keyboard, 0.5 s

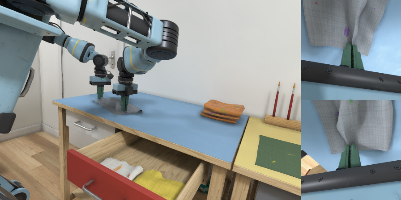R -104 254 840, 0 100 0, 77 0 64, 2. L -272 254 1032, 0 100 0, -77 0 -64, 3. Base. Camera 1058, 2 23 97, 100 -9 0

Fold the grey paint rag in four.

R> d4 f9 w3 x2 L> d4 f9 w3 z3
